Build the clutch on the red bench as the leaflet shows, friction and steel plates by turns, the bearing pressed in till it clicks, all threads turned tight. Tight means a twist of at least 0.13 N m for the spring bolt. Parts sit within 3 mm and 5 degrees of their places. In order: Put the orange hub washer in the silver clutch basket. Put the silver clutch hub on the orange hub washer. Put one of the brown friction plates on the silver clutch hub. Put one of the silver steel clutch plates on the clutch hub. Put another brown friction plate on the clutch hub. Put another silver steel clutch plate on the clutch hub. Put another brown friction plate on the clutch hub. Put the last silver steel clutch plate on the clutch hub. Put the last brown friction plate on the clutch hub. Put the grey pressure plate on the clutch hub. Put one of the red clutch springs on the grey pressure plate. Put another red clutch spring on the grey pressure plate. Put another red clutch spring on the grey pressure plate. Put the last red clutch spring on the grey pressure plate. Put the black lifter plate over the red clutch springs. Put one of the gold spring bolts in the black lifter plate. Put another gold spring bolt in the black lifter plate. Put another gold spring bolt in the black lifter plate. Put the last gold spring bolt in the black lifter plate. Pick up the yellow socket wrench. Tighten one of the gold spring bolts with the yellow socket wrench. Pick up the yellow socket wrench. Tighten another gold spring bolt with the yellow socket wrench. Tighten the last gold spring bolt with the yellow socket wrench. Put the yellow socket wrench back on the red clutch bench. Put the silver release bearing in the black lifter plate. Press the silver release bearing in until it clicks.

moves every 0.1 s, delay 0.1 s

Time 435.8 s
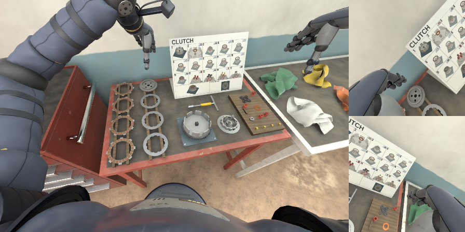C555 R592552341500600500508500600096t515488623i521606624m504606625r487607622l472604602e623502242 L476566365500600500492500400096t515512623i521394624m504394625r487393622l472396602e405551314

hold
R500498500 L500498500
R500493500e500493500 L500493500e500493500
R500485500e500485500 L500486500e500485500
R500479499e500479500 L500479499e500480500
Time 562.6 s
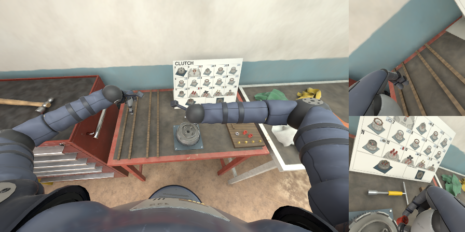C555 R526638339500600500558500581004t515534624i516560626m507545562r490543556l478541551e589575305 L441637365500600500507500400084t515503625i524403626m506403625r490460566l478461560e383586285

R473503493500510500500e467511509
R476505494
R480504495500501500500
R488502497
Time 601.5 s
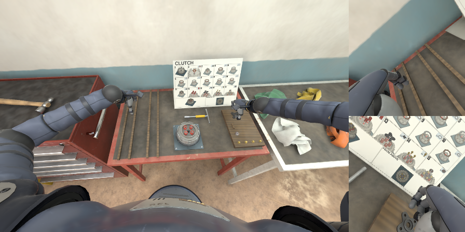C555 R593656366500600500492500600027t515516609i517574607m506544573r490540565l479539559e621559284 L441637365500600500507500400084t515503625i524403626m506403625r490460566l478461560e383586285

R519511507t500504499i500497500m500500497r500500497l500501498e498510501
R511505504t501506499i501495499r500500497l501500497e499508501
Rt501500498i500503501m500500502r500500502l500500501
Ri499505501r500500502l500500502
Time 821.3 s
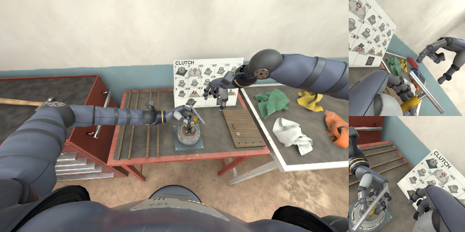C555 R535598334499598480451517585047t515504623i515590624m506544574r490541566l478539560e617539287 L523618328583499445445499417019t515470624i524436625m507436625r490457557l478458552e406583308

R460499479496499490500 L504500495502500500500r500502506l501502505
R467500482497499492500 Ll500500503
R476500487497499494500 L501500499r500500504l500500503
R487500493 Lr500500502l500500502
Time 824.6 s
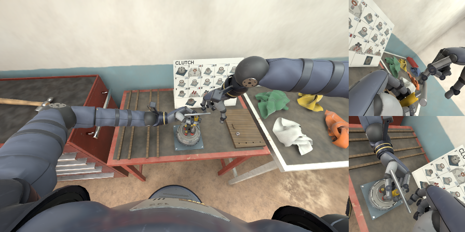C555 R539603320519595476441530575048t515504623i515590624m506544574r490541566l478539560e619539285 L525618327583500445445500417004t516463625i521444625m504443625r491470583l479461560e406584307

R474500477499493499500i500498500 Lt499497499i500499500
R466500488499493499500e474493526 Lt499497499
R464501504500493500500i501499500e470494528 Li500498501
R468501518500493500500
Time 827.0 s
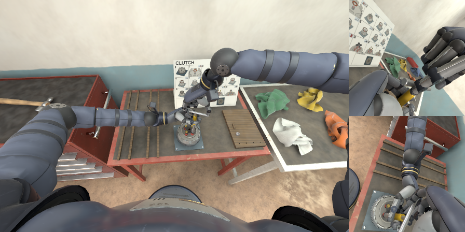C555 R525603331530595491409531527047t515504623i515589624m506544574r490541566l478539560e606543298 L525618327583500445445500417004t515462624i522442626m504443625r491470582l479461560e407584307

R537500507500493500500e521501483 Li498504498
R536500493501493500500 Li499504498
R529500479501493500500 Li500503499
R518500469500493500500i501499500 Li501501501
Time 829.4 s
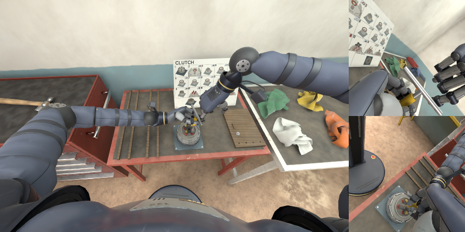C555 R535604322530595511410532470047t515504623i515589624m506544574r490541566l478539560e610545295 L525618327583500445445500417004t515462625i523443626m504443625r492469582l479461560e406584307

R466501517500496500500i501500499e469500524 Lt500498499
R475501527499498503500 Lt500500499
R490505528494500514500 Lt500502500
R503509524491503524500i500501500 Lr499501500
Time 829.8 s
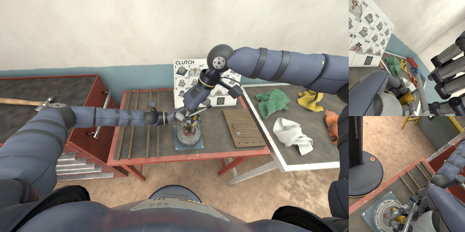C555 R522604331522597508410523464047t515504623i516588623m506544574r490541566l478539560e602548302 L525617327583500445445501417002t515460624i521443626m504443625r492469582l479461560e407584307

R511510511495519522500 Lt500502501
R511506498499536513500e536507470
R505501490501543505500e531491472 Li499501499
R500499489501542502500i499500501e524486477 Lr500499500
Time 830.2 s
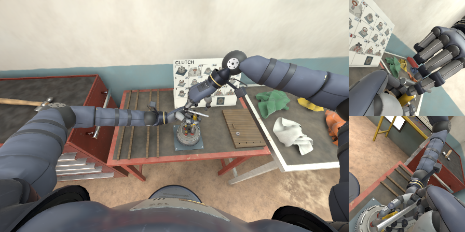C555 R524608332501600500400501498047t515504623i516590624m506544574r490541566l478539560e614554291 L525618327583500445445500417004t515462625i521443626m504443625r491470582l479461560e406584307

R498500490500539501500 Li499501499
R497500492500537501500e508499492
R497500494500537500500e502514497 Le499501499
R499500496500540500500i500499500e496520503 Li501501500
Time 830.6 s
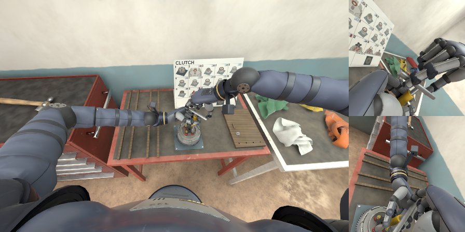C555 R524607329501600500414500552047t515504623i515590624m506544574r490541566l478539560e619553287 L525617327583500445445500417004t515462625i520443625m504443625r491469582l479461560e406584307

R499499499500544500500 Li501500501
R499500500501546500500
R499500501501547500500
R499500501500547500500e465502530
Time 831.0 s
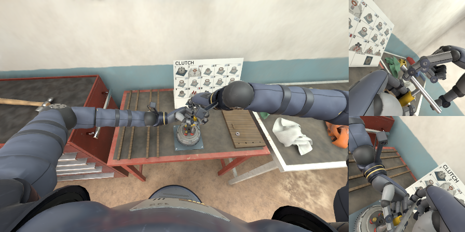C555 R523608328500600500462500593047t515504623i515589624m506544574r490541566l478539560e612559294 L525618327583500445445500417004t515462625i521443626m504443625r491469582l479461560e406584307

R500500501500547500500e460499531 Li499500499
R500500500500547499500e457497530 Li499501499
R500500500500544499500t498500500i500500499e456485527 Li499501498
R500500500500528498500t498500500 Li500501499
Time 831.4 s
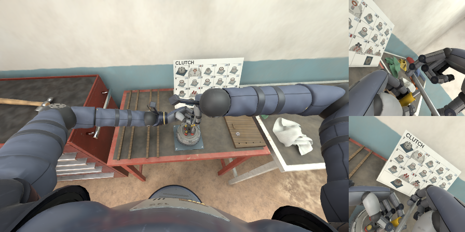C555 R523607328499600501529500596047t514504623i515589624m506544574r490541566l478539560e595556305 L525618327583500445445500417004t515462625i520443625m504443625r491469582l479461560e406585307

Rt498500500 Li501501500
R501500500499502499500 Li502501501
Rt500501500 Li502502501
Rt501501500i499501500
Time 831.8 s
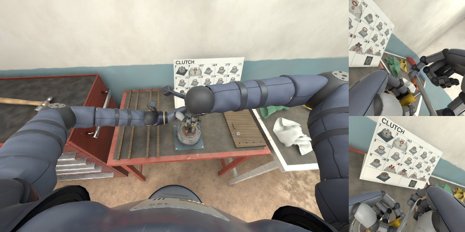C555 R523607328500600501545499589047t511504623i516589624m506544574r490541566l478539560e592554307 L525617327583500445445500417004t515462625i522443625m504443625r491469582l479461560e406584307

Li500502500
R500500500500503500500t502500500e498495501 Li498502500
R500500500500519500500e482483509 Li497502499
R500500499500537500500i499500501e467473513 Li496503498
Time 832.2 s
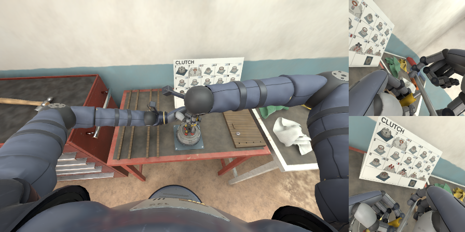C555 R523608328500600500554500584047t512504623i515589624m506544574r490541566l478539560e589552308 L525618327583500445445500417004t515463625i521443626m504443625r491469582l479461560e406584307

R499500499500545500500t502500500e461470513 Li497499499
R499499501500547500500e464468509 Li499497499
R500500501500547500500e468468505 Li502497499
R501500500500544500500e473469501 Lt500499499i504499499
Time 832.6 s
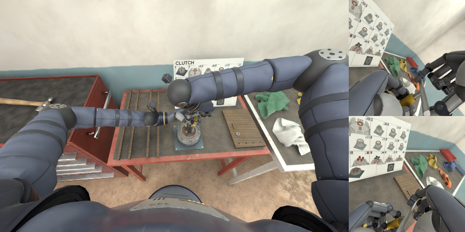C555 R523608328500600501595499532047t512504623i515590625m506544574r490541566l478539560e575539312 L525618327583500445445500417005t515463625i519442624m504443625r491469582l479461560e407584307

R501499499500528500500t502501500 Li503501500
Rt501501500i499499499e494493500 Li501502501
R500500500499502500500
Rt501501500 Lt500499501
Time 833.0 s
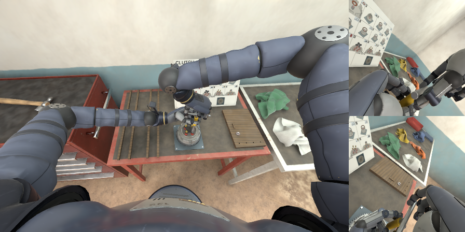C555 R523608328501600501600499508047t511505623i515590624m506544574r490541566l478539560e570534312 L525618327583500445445500417005t515463624i522442625m504443625r491469582l479461560e407584307

R500499499t501501500 Lt500498501
R500499499t501501500i499499500
Rt501500500 Lt500497499
R500498499500495500500t500500501e500491498 Lt500496498i499500500
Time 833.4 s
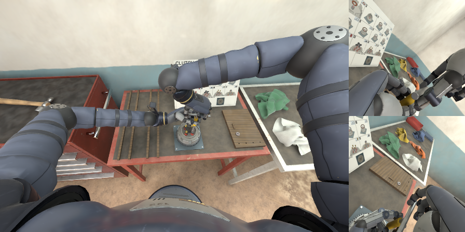C555 R523608328500600500600500508046t510505623i515590624m506544574r490541566l478539560e570534312 L525618327583500445445500417005t515463625i522443625m504443625r491469582l479461560e407584307

R500495499500486500500e499480495 Lt501496497
R500488499500485500500t502500500e502478494
R500478499500492500500t504500500i499499500e505483494 Lt500498497
R500478500500486500500e511491495 Lt499500499
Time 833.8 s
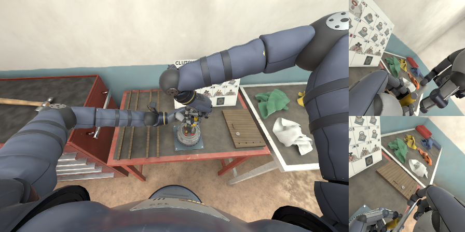C555 R523604328500600500597500524046t511505623i515589624m506544574r490541566l478539560e571526310 L525618327583500445445500417002t516460623i521443625m504443625r491469582l479461560e407584307

R500489501500468500500e518493494 Lt499503501
R501498501500455500500t501499500i501501500e525492491 Lt498505503
R501500500500450500500 Lt500503503
R500500499500449500500 Lt501500501
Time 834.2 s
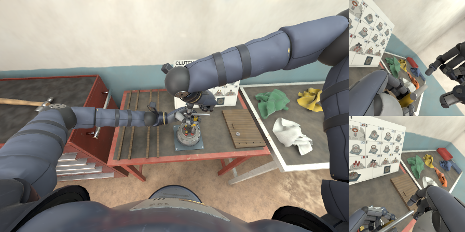C555 R523600328500600500574500567047t514505624i515589624m506544574r490541566l478539560e581523307 L525618327583500445445500417006t514464624i521443625m504443625r491469582l479461560e407584307

R500499499500449500500t501500500e542496481
R501500499500449500500
R500500500500449500500e548504474
R500500500500450500500
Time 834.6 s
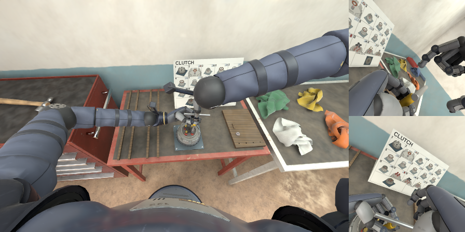C555 R523600328501600500508500600047t515504624i515589624m506544574r490541566l478539560e599523298 L525618327583500445445500417005t515463625i521443625m504443625r491469582l479461560e406584307

R501500500500450501500e540506471
R501500500500454501500
R500500500500461501500
R500500501499465500500
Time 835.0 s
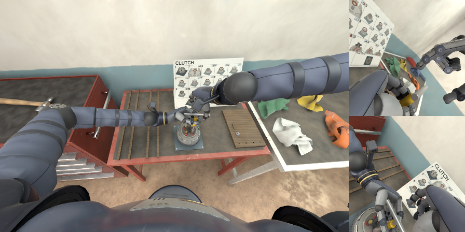C555 R523600328501600501442500581047t515504624i515589624m506544574r490541566l478539560e612525288 L525618327583500445445500417005t515463625i521443625m504443625r491469582l479461560e406584307

R500500501499467500500
R500499502500469501500
R500499501500469501500e508526502
R500500501500468501500e509543506
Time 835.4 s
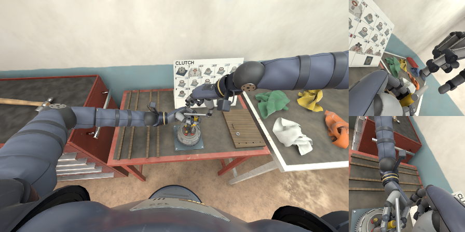C555 R523599328501600500411500546047t515504624i515589624m506544574r490541566l478539560e615529287 L525618327583500445445500417005t515463625i521443625m504443625r491469582l479461560e407584307

R501501500500462500500e503552511
R501501500500456500500
R500501500500452500500
R498500500500451500500
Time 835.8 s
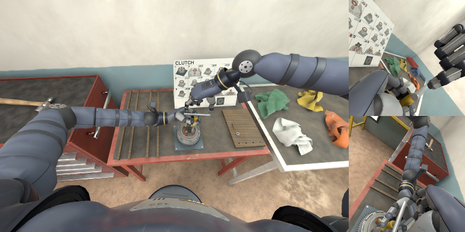C555 R523600328500600500401500489047t515504624i515589624m506544574r490541566l478539560e612546293 L525618327583500445445500417005t515463625i521443625m504443625r491469582l479461560e406584307

R498506499500465500500
R499514500
R501518500500497499500
R502518500500501499500
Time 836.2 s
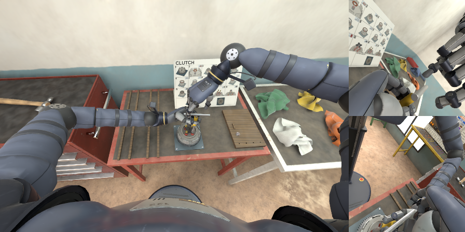C555 R523603328500600500413500451047t515504624i515589624m506544574r490541566l478539560e607551298 L525618327583500445445500417005t515463625i521443625m504443625r491469582l479461560e407584307

R501512500500517500500e512499491
R500505500501537500500e521490482
R500500499501532500500
R500498498500514501500
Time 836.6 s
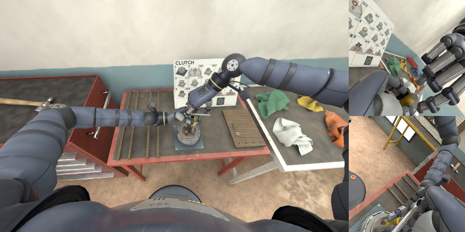C555 R523608328501600500402501482047t515504624i515589624m506544574r490541566l478539560e613549293 L525618327583500445445500417005t515463625i521443625m504443625r491469582l479461560e407584307

Rt499500500 Lt500499500
hold
hold
hold
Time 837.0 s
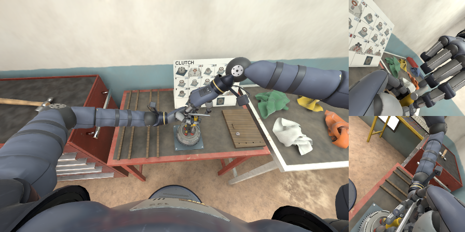C555 R523607328500600500401500487047t512504623i516589624m506544574r490541566l478539560e613549293 L525618327583500445445500417004t515462625i521443625m504443625r491469582l479461560e406584307

Lt500499499
Rt501501499i499499500
hold
hold
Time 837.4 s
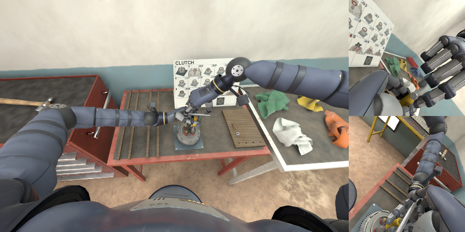C555 R523607328500600500401500487047t512504623i515589624m506544574r490541566l478539560e613549293 L525618327583500445445500417004t515462624i521443625m504443625r491469582l479461560e406584307

Rt502500500 Lt500500501
Ri499500500 Lt499500501
R501500499500507500500t502500500
R501500500500523500500t502500500 Lt500499500
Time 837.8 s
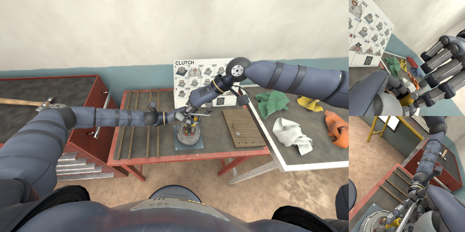C555 R523607328500600500400500490047t512504623i515589624m506544574r490541566l478539560e614549292 L525618327583500445445500417004t515462625i521443625m504443625r491469582l479461560e406584307

R500499500500533500500e509478489 Lt501500500
R500499499500523500500i499499500 Li501501500
R500499499500509500500
Rt504500501
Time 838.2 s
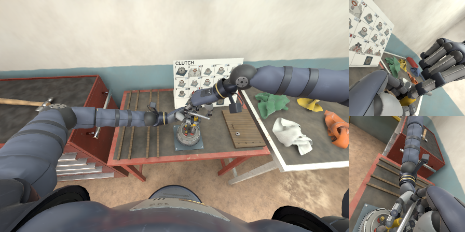C555 R523608328500600500402500521047t511504622i515590624m506544574r490541566l478539560e616544289 L525618327583500445445501417004t516462625i521443625m504443625r491469582l479461560e407584307

hold
Li499501500
Rt503501501i498499500
R500500500501510500500 Li498501500
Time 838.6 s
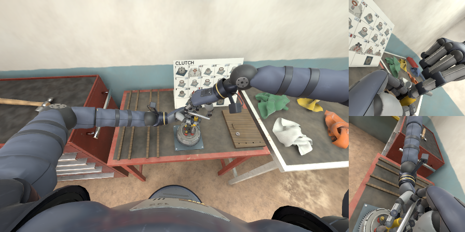C555 R523607328500600500402500521047t511504623i515589624m506544574r490541566l478539560e616543289 L525618327583500445445500417004t516463625i521443626m504443625r491469582l479461560e406584307

R500500501500523500500t502501500 Li499501499
R500500500500530500500t502502500
R500500500500522500500 Li501501498
Li502502499
